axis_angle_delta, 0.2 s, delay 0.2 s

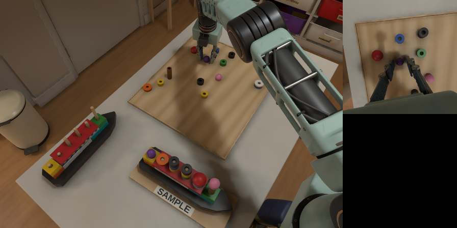R 586 -458 34, 4 -19 -98, -98 -22 0, 39. Base. Camera 218 230 767, 35 -42 -83, -79 -61 -2

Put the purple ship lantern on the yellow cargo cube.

position: 0.0 0.0 0.0; rotation: -0.97 -0.11 0.20 0.1; gripper: 1.2
